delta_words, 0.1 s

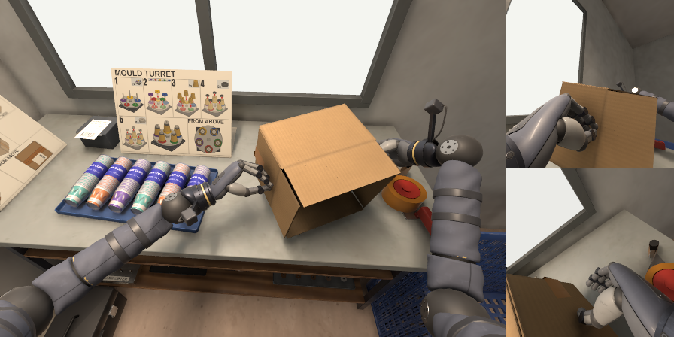R 302 451 502, -84 47 26, 47 43 77, 43, tips 15 17 124, 21 76 126, 4 75 126, -12 76 122, -27 78 109. L 37 443 378, 94 35 2, -26 73 -63, 0, tips 14 -38 123, 22 -46 123, 4 -46 123, -12 -49 121, -28 -53 109. Base. Head 4 46. Camera 1391, 0 72 70, 100 0 0

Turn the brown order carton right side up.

R left 7 down 3 near 2 tipnear 2 tipright 1 open 21t499480499i500501500m500500500r500499500l500499500 L right 4 up 1 near 1 tipnear 8 tipright 4t500496499i501495502m500497502r500498501l500499500 B500500500
